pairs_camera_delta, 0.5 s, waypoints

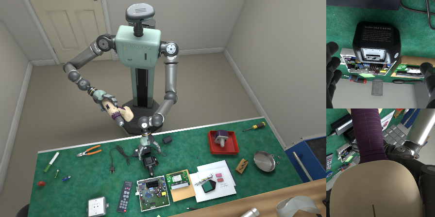R -327 -9 1179, 78 62 7, 61 -75 -25, 39, tips 0 -34 144, 23 17 145, 0 23 147, -23 29 146. L -90 299 1205, 11 91 40, 95 -22 24, 119, tips 0 69 145, 23 -68 147, 0 -68 147, -23 -68 146. Camera 2083, 9 -56 -83

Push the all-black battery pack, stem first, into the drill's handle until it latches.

R: position x=+0 y=-2 z=-2 rotation rx=-1.0 ry=+0.6 rz=-0.5 grip=-15 thumb thumb_x=+0 thumb_y=+49 thumb_z=-26 index index_x=+0 index_y=-24 index_z=-12 middle middle_x=+0 middle_y=-28 middle_z=-12 ring ring_x=+0 ring_y=-30 ring_z=-11 | L: position x=-1 y=+54 z=+28 rotation rx=+0.0 ry=+0.0 rz=+0.1 grip=-1 thumb thumb_x=+0 thumb_y=-1 thumb_z=+0 index index_x=+0 index_y=+0 index_z=+0 middle middle_x=+0 middle_y=+0 middle_z=+0 ring ring_x=+0 ring_y=+1 ring_z=+0
